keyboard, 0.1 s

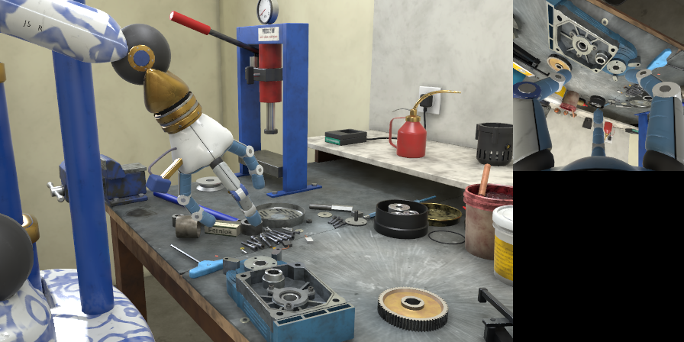R -29 224 679, 46 86 22, -39 -2 92, 89, tips 0 -53 146, 45 26 147, -46 26 147. Camera 393, 0 25 97, 100 1 0

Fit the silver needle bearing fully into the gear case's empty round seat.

-
